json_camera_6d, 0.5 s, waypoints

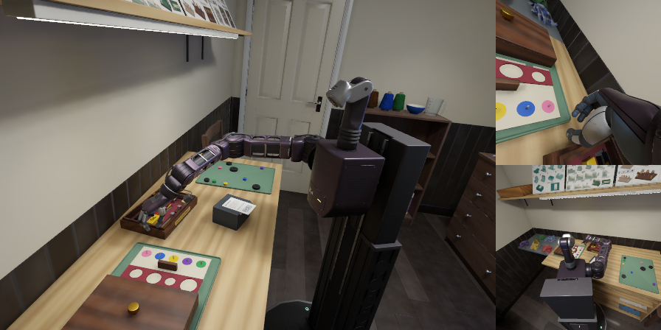R -318 204 942, -15 90 40, -85 9 -53, 19, tips 13 25 104, 20 56 105, 5 56 104, -8 34 55, -18 33 49. Base. Camera 669, 8 -91 -41
{"arm": {"position": [-0.318, 0.204, 0.942], "rotation": [0.511, 0.417, -0.751, -0.846, 0.087, -0.527], "gripper": 0.019, "thumb": [0.013, 0.025, 0.104], "index": [0.020, 0.056, 0.105], "middle": [0.005, 0.056, 0.104], "ring": [-0.008, 0.034, 0.055], "little": [-0.018, 0.033, 0.049]}, "base": [0.000, 0.000, 0.000]}

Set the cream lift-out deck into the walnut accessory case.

{"arm": {"position": [-0.262, 0.243, 0.867], "rotation": [0.912, 0.249, -0.326, -0.397, 0.333, -0.855], "gripper": 0.021, "thumb": [0.013, 0.023, 0.104], "index": [0.020, 0.056, 0.106], "middle": [0.005, 0.056, 0.105], "ring": [-0.008, 0.034, 0.055], "little": [-0.018, 0.033, 0.050]}, "base": [0.000, 0.000, 0.000]}
